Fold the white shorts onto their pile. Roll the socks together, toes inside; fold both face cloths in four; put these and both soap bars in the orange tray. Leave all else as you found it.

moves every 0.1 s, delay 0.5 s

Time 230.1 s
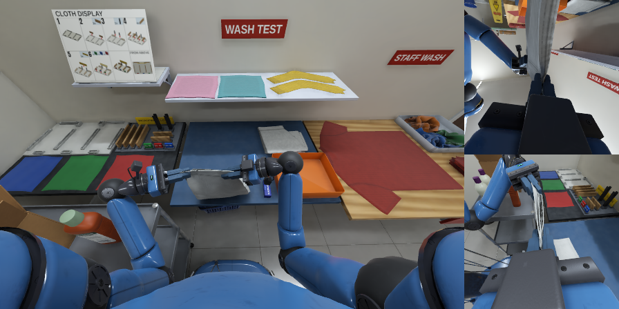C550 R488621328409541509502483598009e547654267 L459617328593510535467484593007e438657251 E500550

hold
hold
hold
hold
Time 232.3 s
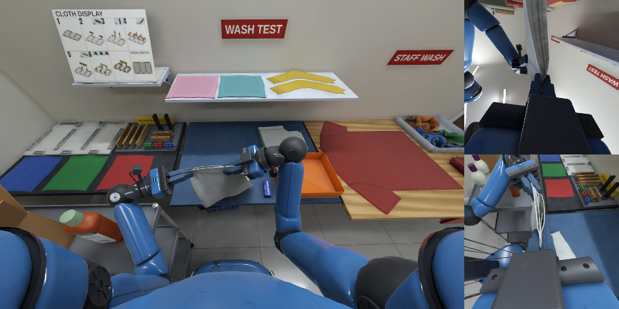C550 R490615328417556508498483598009e545650280 L461616328594494535465490593007e441657246 E500550

hold
hold
hold
hold
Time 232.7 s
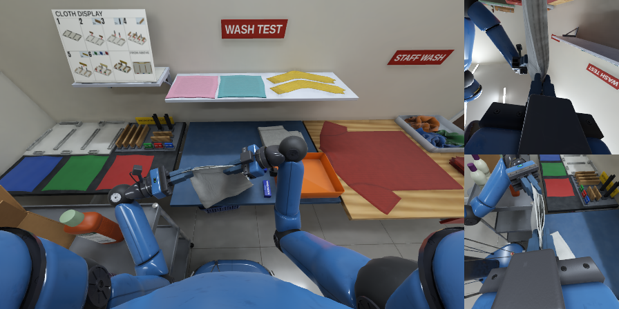C550 R490615329418556508498483598009e545649281 L461616328593493535465490593007e441657246 E500550

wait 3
R499500499 L497499500500500501500
R496501499 L494499500500499502500
R491502499500499502500 L489500500500499503500
R487503499500499504500 L486500499500499504500
R485504500500500505500 L485500500500499505500
R486504500501501505500 L485500500499499505500
R486504500501500505500 L485499500499499505500
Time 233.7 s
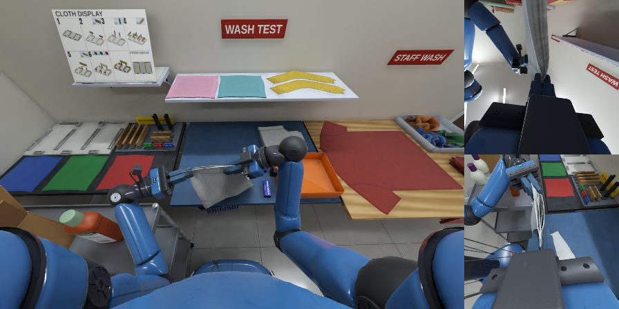C550 R490615328418556508498483598009e544649281 L461616328594493535465490593007e441657246 E500550

R486504500500500506500 L485499499500499505500
R486504499500500506500 L485499499500499505500
R486504500500500505500 L485500500500499504500
R489503500500500504500 L488500500500499503500
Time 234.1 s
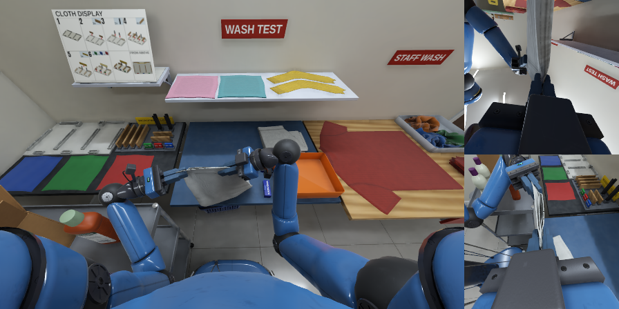C550 R485617328415552508498483599009e543651277 L456616328593499536464488593007e439657250 E500550

R493502500 L492499500500499503500
L496499500
R500499499501500501500
R501499499
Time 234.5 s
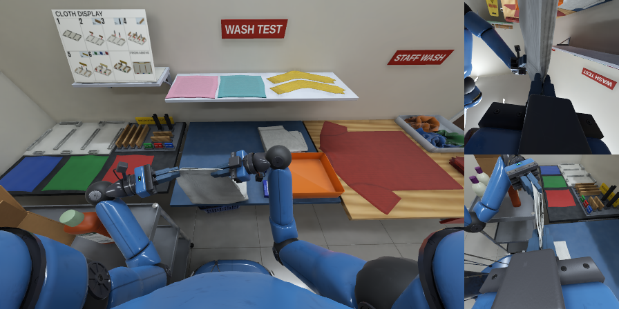C550 R478619328411545508500483599009e543652272 L449616328592507537464486592007e435657254 E500550

hold
hold
hold
hold
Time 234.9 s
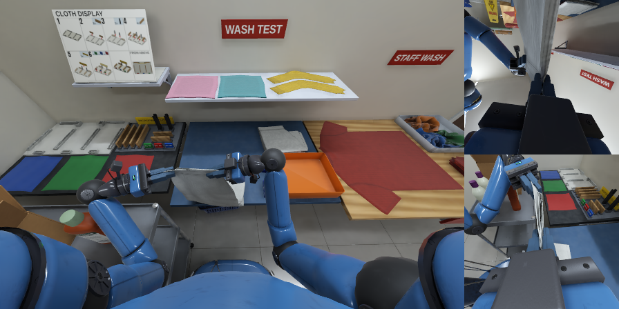C550 R475620329410543508501483599009e542653271 L445616329592511538463484592007e433656256 E500550

hold
hold
R501504500498501501500 L500504500499500500500
R501510500497501501500 L500510500497500500500
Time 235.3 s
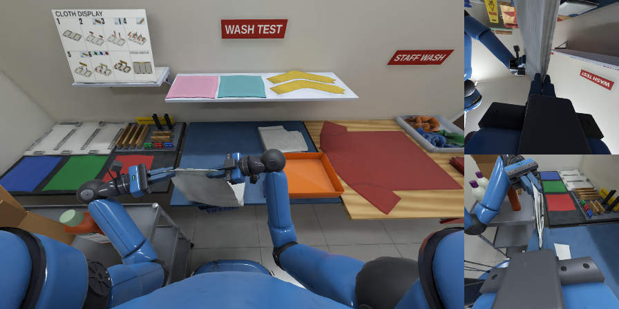C550 R474620328410542508501482598009e542653270 L445616329592511538463484592007e433656256 E500550

R502516501495502501500 L500516501495500500500
R502520502493502501500 L501520502494500500500
R502522503493502501500 L501522503492500499500
R502523504492503501500 L501523505492500500500
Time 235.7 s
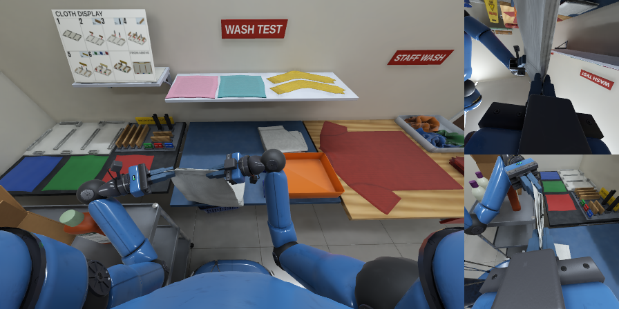C550 R474620328410542508501482598009e542653270 L445616329592511538463484592007e433656256 E500550

R502523505492503501500 L501523507492500500500
R503522506492503501500 L501522507491500500500
R503521507491504501500 L501521507491499500500
R502520508490504501500 L501520508491499500500
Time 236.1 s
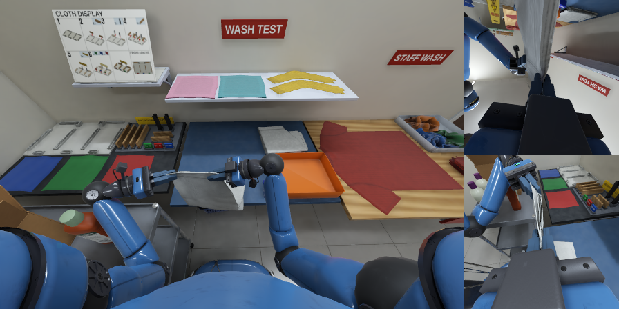C550 R475627329409541507503490599009e544654266 L446623329592514537464490593007e434656254 E500550

R502518509489503501500 L501519511489499500500
R502517511487503501500 L501518513487499500500
R502516514487503501500 L501518515487499500500
R503516516487503501500 L502517518487499499500
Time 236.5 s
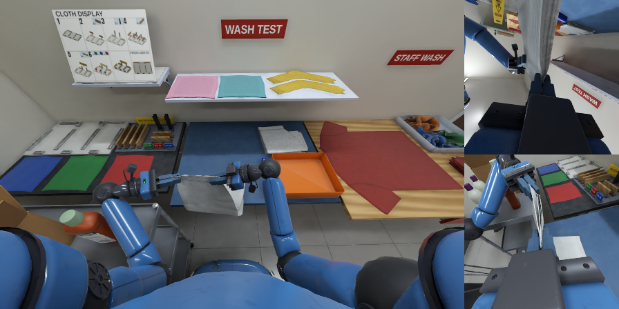C550 R475637331409541506507502600009e545655262 L446633332592518535464502593007e435657254 E500550

R503515518487503501500 L501515520487499499500
R502514519487504501500 L501515520487499500500
R502514519487504501500 L501515520487499500500
R503514519486503501500 L501516520487498500500
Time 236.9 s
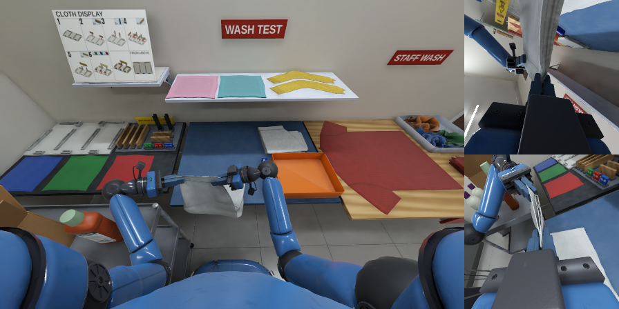C550 R476646335409540503512519597009e546655263 L447642337592524533463518591007e435656256 E500550

R503514518486503501500 L501516519487498500500
R502515517487504501500 L501517518487498499500
R502516516488504500500 L501517517488498499500
R502516516489503499500 L501517516489498500500
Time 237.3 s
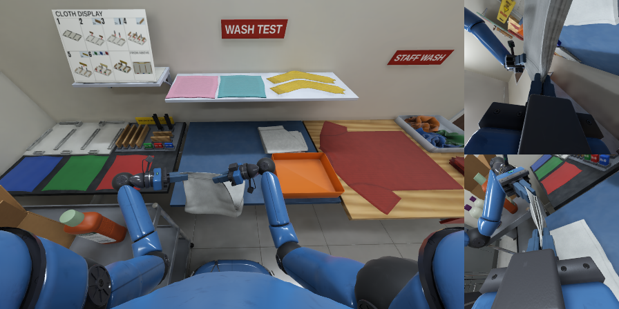C550 R476653342408539499516538591009e545654268 L447649345591529528462535586007e432655262 E500550

R502516516489503499500 L500518516490498500500
R503517516489503499500 L500518516490497499500
R503517516489503499500 L501518516490497499500
R502517516489503499500 L500519516490497500500
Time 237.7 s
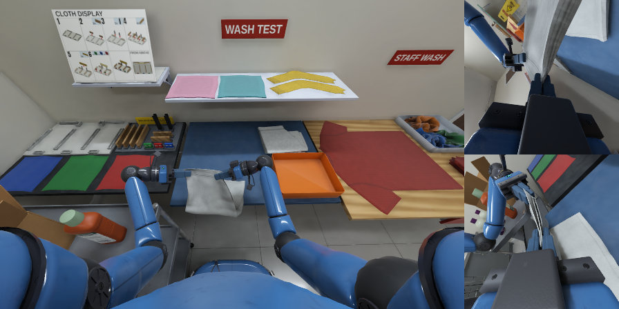C550 R477660350407537496519556581009e544652275 L448656353591533524461552576007e430653269 E500550

R502517515489503499500 L500519515490497499500
R502517514489504499500 L500519514490498499500
R502517513489504499500 L500519515490498500500
R502517512490503499500 L500519515490497500500
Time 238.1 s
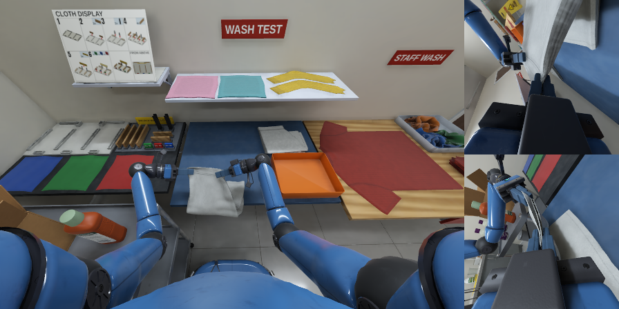C550 R477667357408537493522569569009e544649282 L449664361591536521460564566007e428651276 E500550

R502517512490505499500 L500519514491498500500
R502518512491507499500 L500519514492498500500
R502517510492507499500 L500518513492499500500
R502515508492506499500 L500517511493499500500
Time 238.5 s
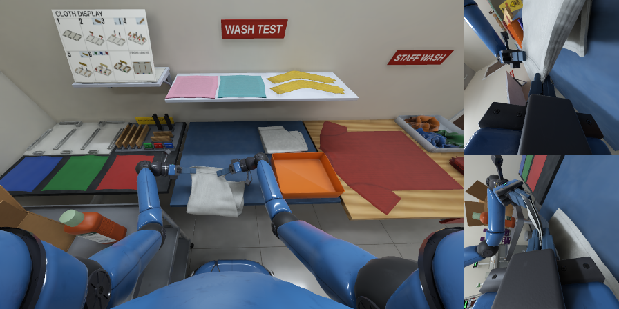C550 R478675363408537490526579556009e543644290 L449672367591537518459573554007e426647283 E500550

R502513507493505499500 L500514509495499500500
R502509505495504499500 L500510507496499500500
R502505503 L499505504
hold
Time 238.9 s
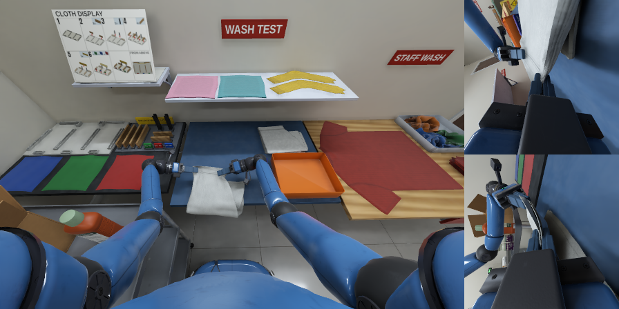C550 R478683368407537491530586542009e542640297 L449681374591539515458580543007e424642291 E500550

hold
hold
hold
hold
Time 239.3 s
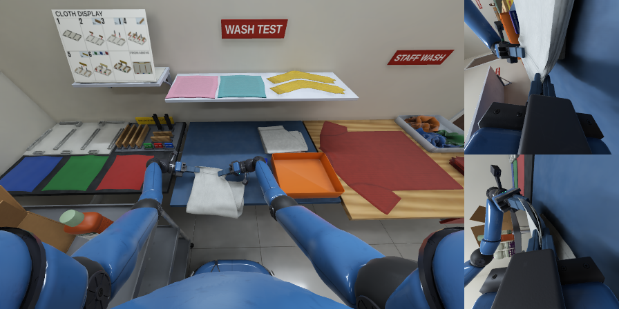C550 R478689371407537494534589531009e542636301 L450687377591540512459584535007e422636300 E500550

hold
hold
hold
hold
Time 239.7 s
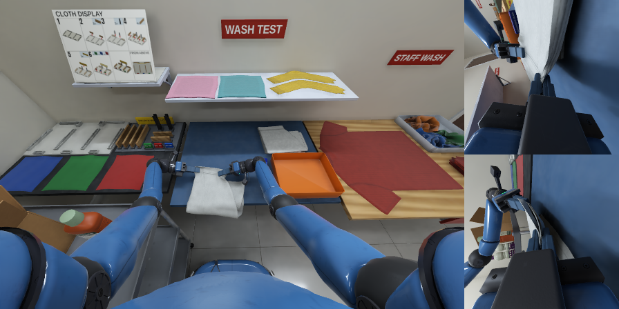C550 R478689372407537494534589530009e542636302 L450688378591540512459584535007e422635301 E500550

hold
hold
R500500500500500500500 L500499500500500500500
hold
R501499500
hold
R500500500 L500499500500500500500
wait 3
R500500500500500500518 L500500500500500500520
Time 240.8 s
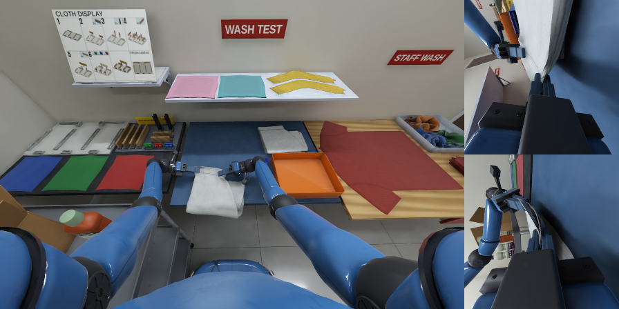C550 R477689372407537494534589530009e542636302 L450687378591540511459584535007e422635301 E500550

hold
R501499500
hold
hold
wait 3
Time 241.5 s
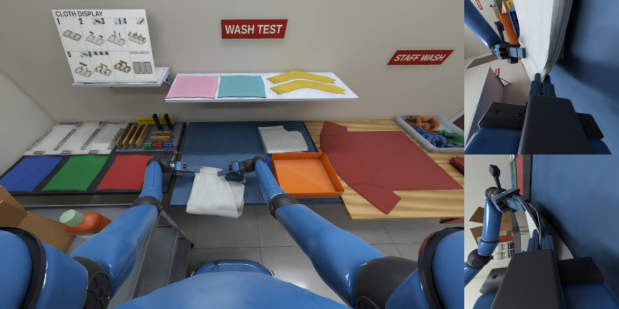C550 R477689372407537494534589531009e542636303 L450687378591540511459584535007e422635301 E500550

R509496500500501500500 L492497499500499500500
R521492501 L482494498499498500500
R530488502 L474490496
R533485502 L470486496
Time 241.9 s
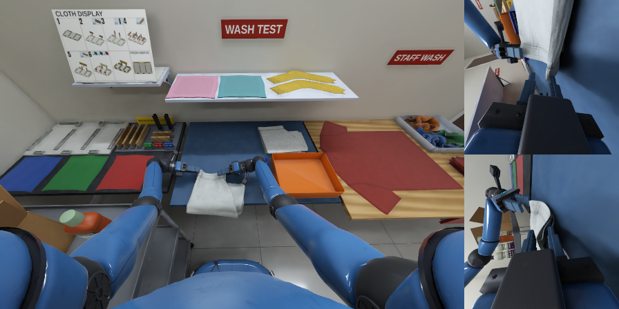C550 R478689372407537494534589530027e542636302 L450687378591540511459584535027e421635301 E500550

R529485501499500500500 L473485496501500500500
R522486501499500500504 L481486496502500500504
R513488500500502500500 L491487496507501502500
R506489499500504501507 L498486496513502503508
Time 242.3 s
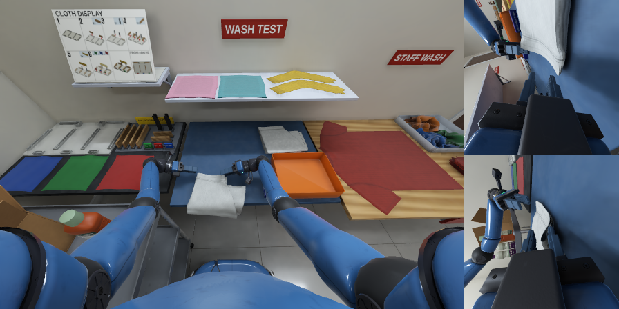C550 R484687372407537495534589530027e544638300 L444686377591540512458585533027e420635300 E500550

R503489498501504501500 L502486496516503504500
R503489497501504501504 L504486496516503504509
R503490496500504501500 L505486496516502503500
R502491496500504501504 L505486497516502503504
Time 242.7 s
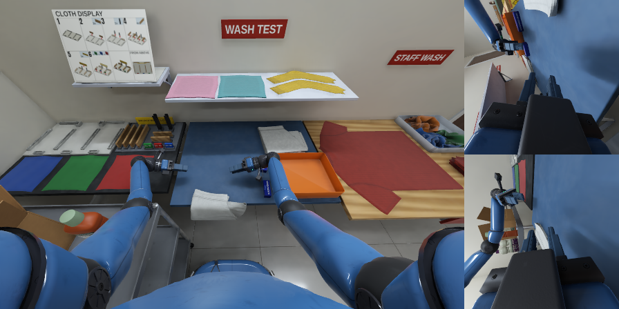C550 R496681373407538495535589529027e550639298 L434679376591540514458583536027e415634299 E500550

R501491495501504501500 L506487497516503504500
R501491494501504501504 L506487497515503504504
R502493493500504500500 L506488497515502503500
R501493493500504500504 L507489496516502503504
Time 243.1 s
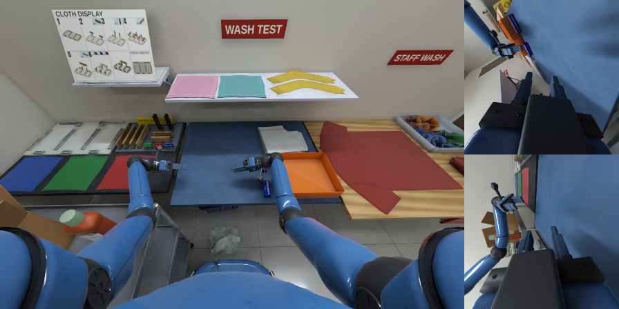C550 R497676372407537502536589527038e550643292 L435673374589542520455569556038e418640292 E500550

R501493493500504501500 L507490496516503503500
R501494492500504501504 L507490497516502504503
R500496493501504501500 L507492496516502504500
R500497493501504501503 L507494495516503503504
